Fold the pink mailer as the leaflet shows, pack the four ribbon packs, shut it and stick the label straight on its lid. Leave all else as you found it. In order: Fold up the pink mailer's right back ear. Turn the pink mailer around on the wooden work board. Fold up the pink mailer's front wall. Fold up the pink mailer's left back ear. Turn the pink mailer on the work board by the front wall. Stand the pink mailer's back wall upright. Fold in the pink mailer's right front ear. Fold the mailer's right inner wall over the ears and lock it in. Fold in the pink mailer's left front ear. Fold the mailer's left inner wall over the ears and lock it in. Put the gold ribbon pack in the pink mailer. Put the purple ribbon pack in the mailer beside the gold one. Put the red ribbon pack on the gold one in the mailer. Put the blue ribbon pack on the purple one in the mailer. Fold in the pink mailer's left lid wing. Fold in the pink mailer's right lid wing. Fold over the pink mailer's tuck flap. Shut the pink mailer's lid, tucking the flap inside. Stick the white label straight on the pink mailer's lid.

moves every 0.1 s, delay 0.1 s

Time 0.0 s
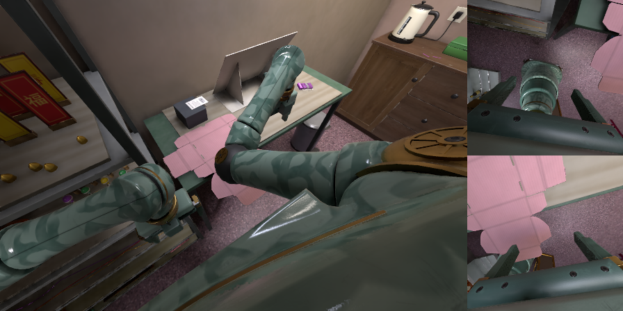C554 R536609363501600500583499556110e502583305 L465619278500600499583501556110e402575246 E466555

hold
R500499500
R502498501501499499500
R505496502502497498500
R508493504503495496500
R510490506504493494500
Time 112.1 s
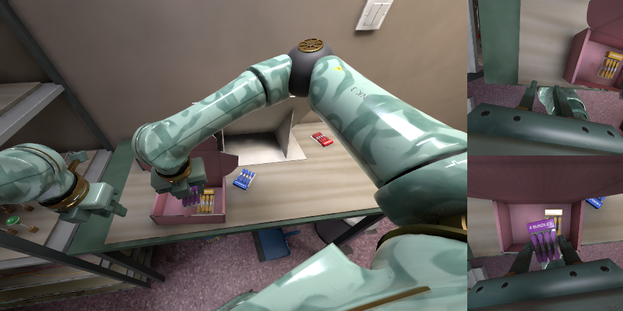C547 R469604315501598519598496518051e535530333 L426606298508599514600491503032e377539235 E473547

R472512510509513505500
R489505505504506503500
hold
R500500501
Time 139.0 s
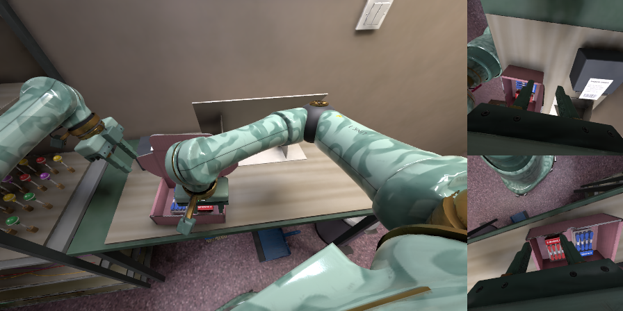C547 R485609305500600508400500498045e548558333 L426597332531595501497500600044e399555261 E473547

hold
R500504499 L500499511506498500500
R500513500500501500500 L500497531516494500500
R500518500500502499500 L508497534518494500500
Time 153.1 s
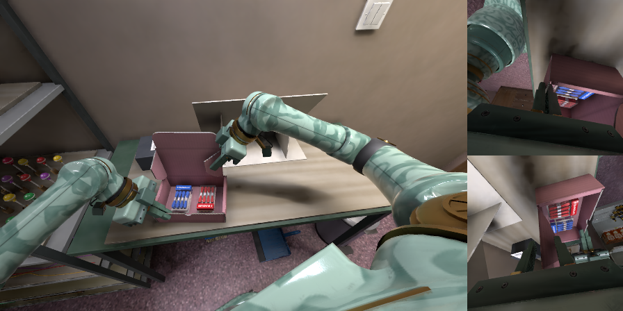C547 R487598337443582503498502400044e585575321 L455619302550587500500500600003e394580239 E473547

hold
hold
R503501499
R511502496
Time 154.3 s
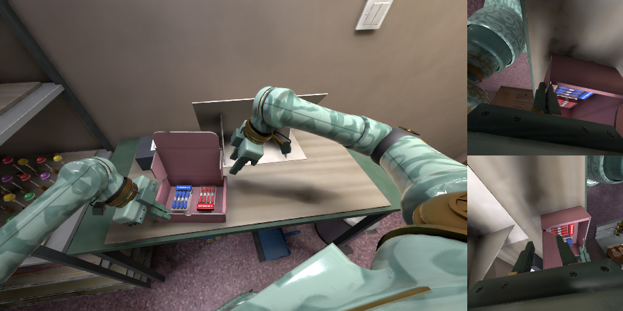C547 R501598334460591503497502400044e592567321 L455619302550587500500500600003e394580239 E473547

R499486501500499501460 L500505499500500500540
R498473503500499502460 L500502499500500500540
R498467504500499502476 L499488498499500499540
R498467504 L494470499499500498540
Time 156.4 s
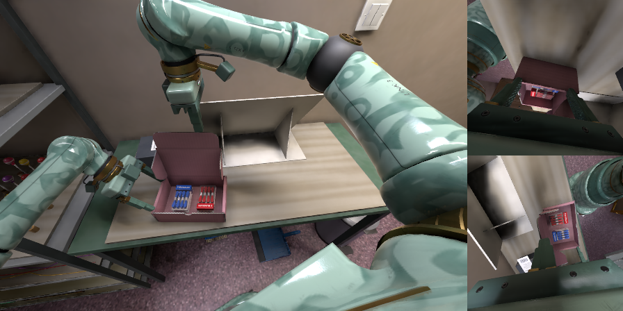C547 R481566337506600502498502400000e546528336 L443615318559581500500500600089e397576248 E473547

hold
R498501503
R498501504
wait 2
R499508506500500501500
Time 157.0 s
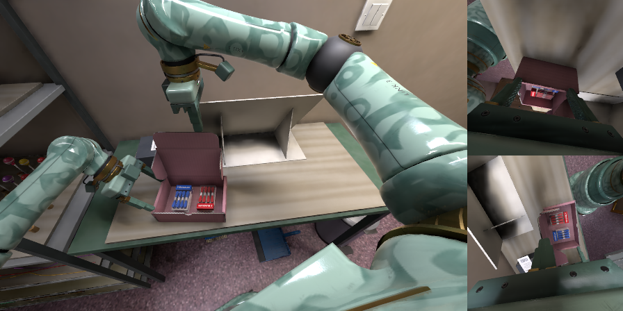C547 R480566338506600502498502400000e546529336 L443615318559581500500500600089e397576248 E473547

R499513509500500502500
R499512505
R499508498
R499507485
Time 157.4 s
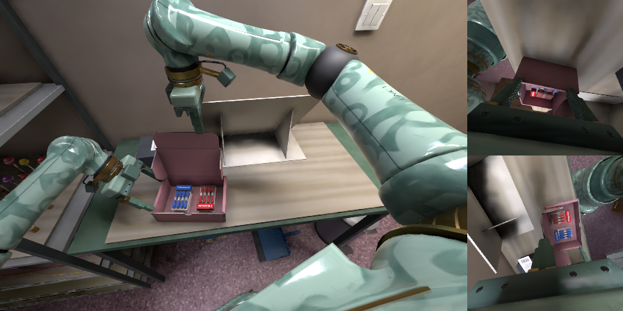C547 R480569339505600502498502400000e547532336 L443615318559581500500500600089e397576248 E473547

R499509475
R500513469
R500517467e496509500
R500525471
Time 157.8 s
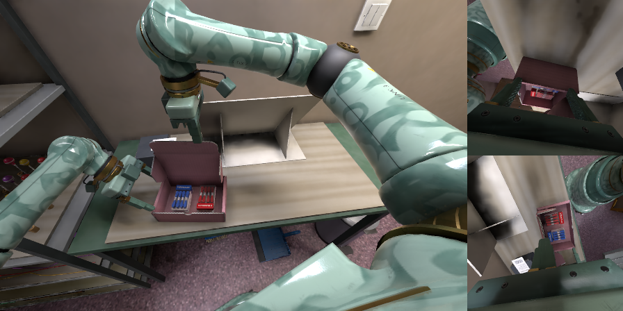C547 R480570330504600502498502400000e547532336 L443615318559581500500501600090e397576249 E473547

R500533479
R500537490
R500532497500501500500
R499529502504500500500
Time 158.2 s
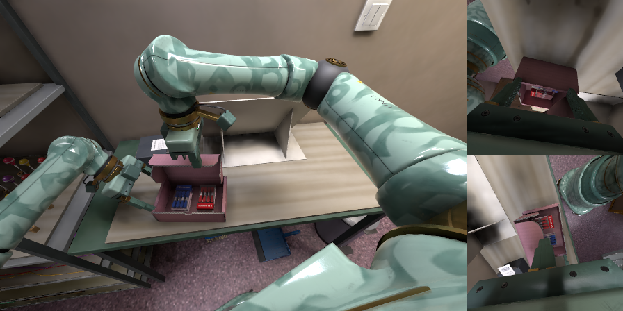C547 R480581319504600502498502400000e546539336 L443615318559581500499501600090e397576248 E473547

R499527506509500499500
R499523511510500499500
R499517512507500499500
R500500502501500500500
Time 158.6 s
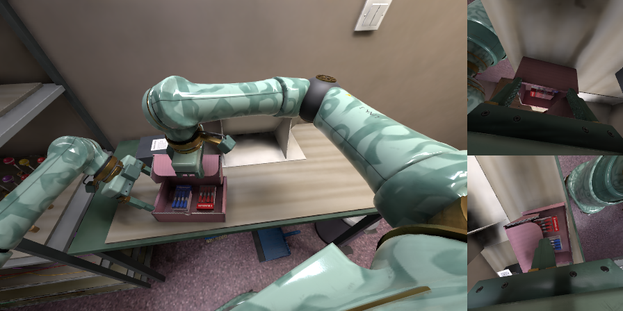C547 R480591320504599511498511401000e545546336 L443615318559581500499501600090e397576248 E473547

R500482491496500500500
R500465494494500500500
R499459505494500499500
R499468526494500500500
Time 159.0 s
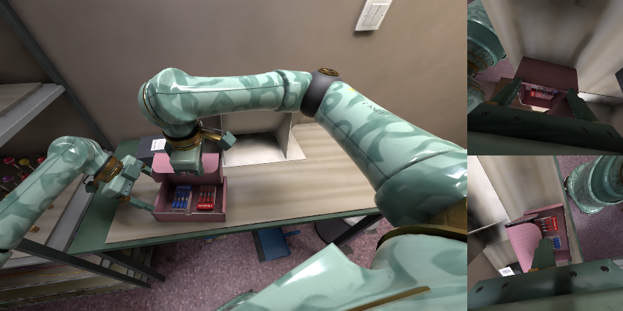C547 R480588319504599511498511401000e545541336 L443615318559581500499501600090e397576248 E473547

R499482542494500500500
R500493534495500500500
R500499516
R499501504
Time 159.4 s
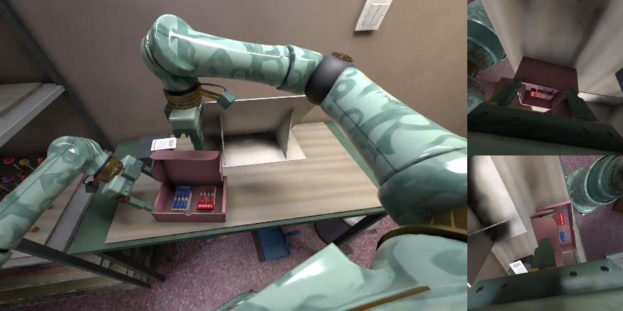C547 R480575331504600502498502400000e547536336 L443615318559581500499501600090e397576248 E473547

R499501502
hold
hold
R499501501500500500540
R499500501500500500540
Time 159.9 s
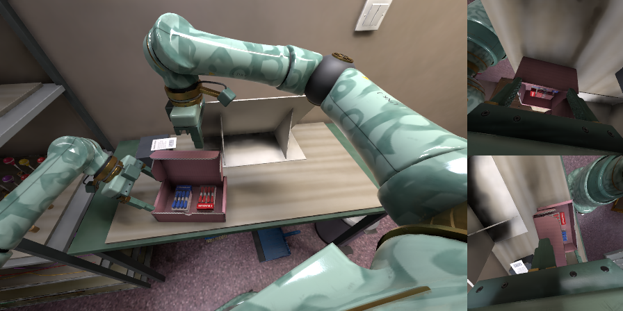C547 R480575332504600502498502400000e547536336 L443615318559581500499501600090e397576248 E473547

R500500502500500500540
R500501502500500500517
hold
hold
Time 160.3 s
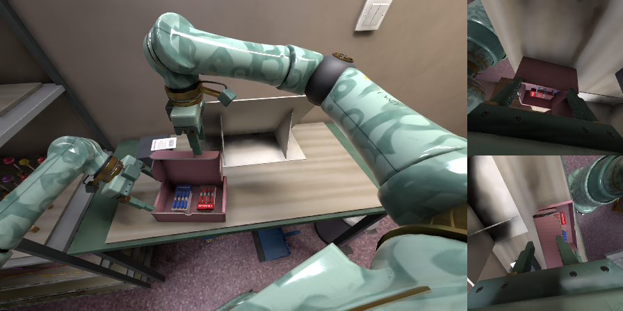C547 R480575332504600502498502400044e547536336 L443615318559581500499501600090e397576248 E473547

hold
R500505502
R500511503
R500520504
R499527503e502525500
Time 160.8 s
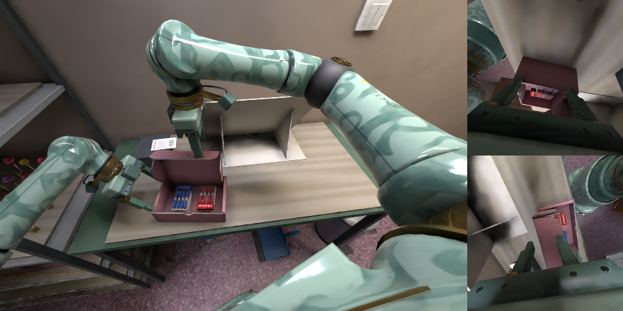C547 R480578333504600502498502400044e548537336 L443615318559581500499501600090e397576248 E473547

R499528502
R499523500
R499516492501500500500
R499512484503500500500
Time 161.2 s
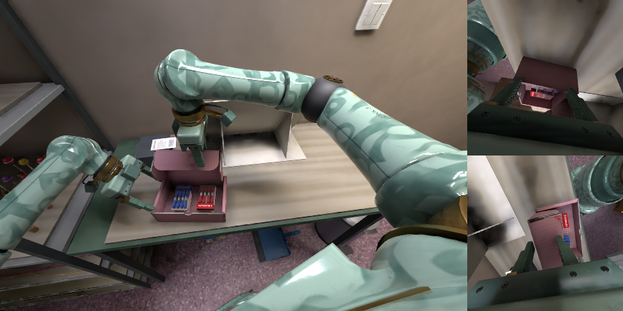C547 R480588332504600502498502400044e548546336 L443615318559581500499501600090e397576248 E473547

R500513478507500500500
R500516475511500499500
R500522475514500499500
R499527477515499499500
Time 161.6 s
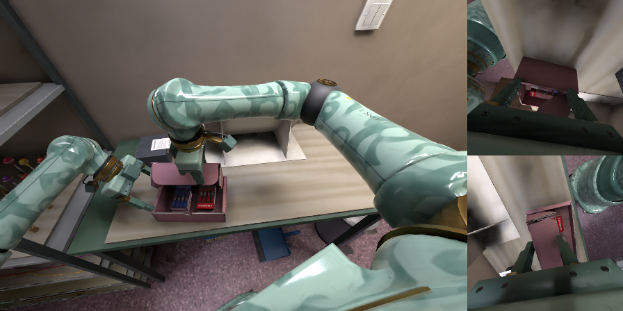C547 R480593322504599515498515401046e546547336 L443615318559581500499501600090e397576248 E473547

R500530483513499499500
R500529489510500500500e487516494
R499525494506500500500e492517495
R499520497503500499500e495515496
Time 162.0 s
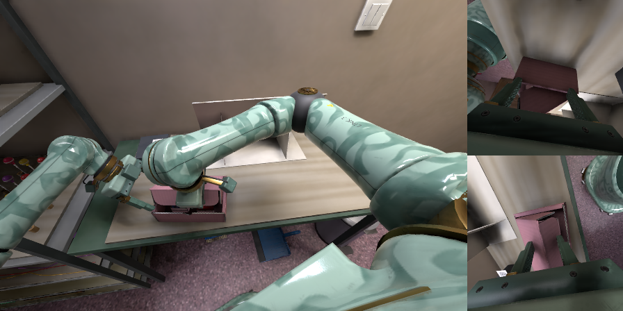C547 R480603315504595532499532405045e540551334 L443615318559581500499501600090e397576248 E473547

R499518499502500499500
R500517498
R500511492496500500500
R500506487492501500500
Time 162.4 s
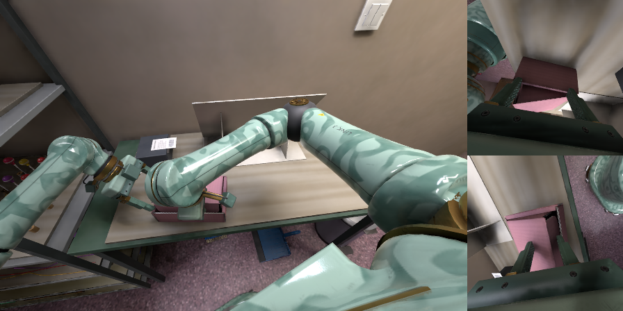C547 R480611312504593536499536407046e537556332 L443615318559581500499501600090e397576248 E473547

R500507486489501500500
R499511489488500500500
R499514495489500500500
R499513499491501500500
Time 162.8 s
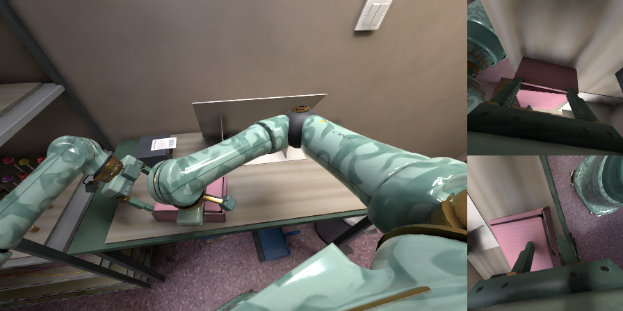C547 R480614307504598522498522402045e539561331 L443615318559581500500501600090e397576248 E473547

R500511501
R500507501
R500506501
hold
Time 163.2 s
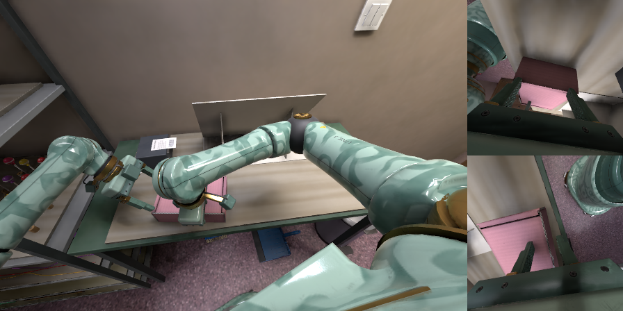C547 R480617307504599517497517401045e541565331 L443615318559581500500501600090e397576248 E473547

hold
R500489501 L499502499
R498473501500499501500 L495491497
R484462497512497509500 L483485489503504503500
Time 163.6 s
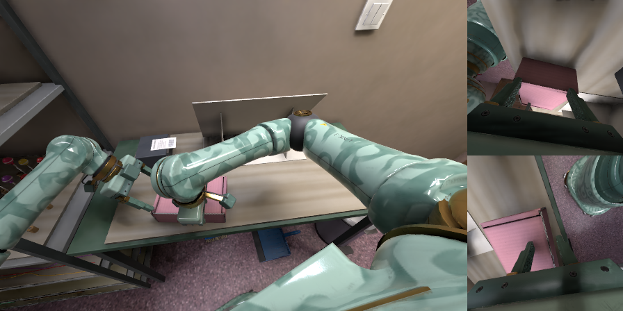C547 R480615306504599516497516401044e541563331 L443615318558581499500501600090e396575248 E473547

R469461494524496517500e470476498 L472486478507508504500
R461469509530494519500 L473496465511512505500
R460478532532492516500 L481505456514516505500
R468487548532489511500 L487509452514519506500e483511450
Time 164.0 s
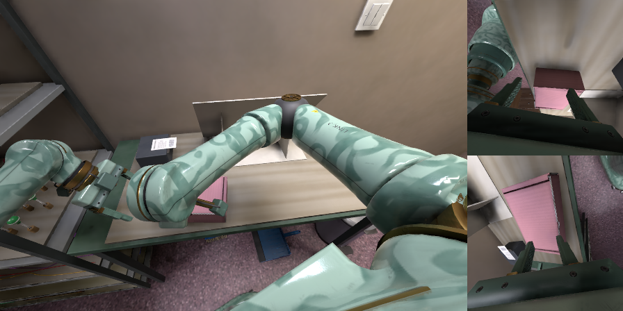C547 R467599309481585548498549413044e532553331 L433611306553585502513489598090e389573239 E473547

R477492555532487506500 L489509451514519507500e486509449
R484497558530484501500e522504506 L489509450515519507500e487505446
R488500558528481498500e526487510 L488509450515519506500e489500443
R490502557525477496500e529475512 L488509450514519506500e492495441
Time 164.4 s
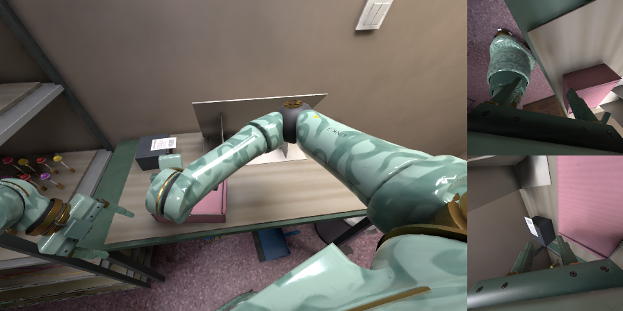C547 R457596332463556574509582443044e535557331 L428614285546589508542471586090e382577216 E473547

R491504556523474494500 L489508453513517506500
R492505556520470493500 L494505471508511504500
R493506554517468493500 L498502490
R495508553515467494500 L500501500500501500500
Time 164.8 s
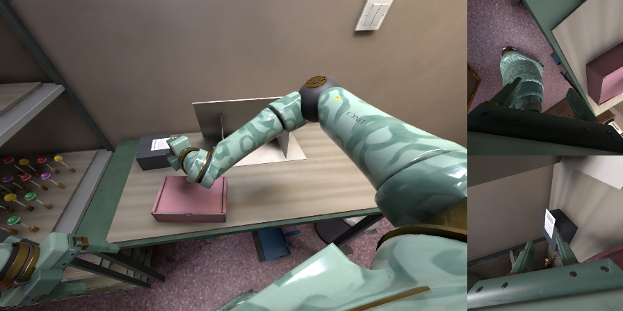C547 R453597356438537569532593480044e546546336 L425617270541590514560462570090e380573195 E473547

R497508546513469495500
R501507529508479496500
R503505512503491497500
hold
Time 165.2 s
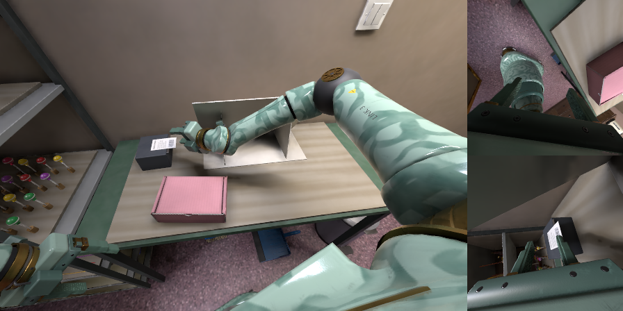C547 R451600371419533548541591507044e555542336 L425617270542590513560462570090e379573194 E473547

R501500501
R501500501500500500500
hold
hold
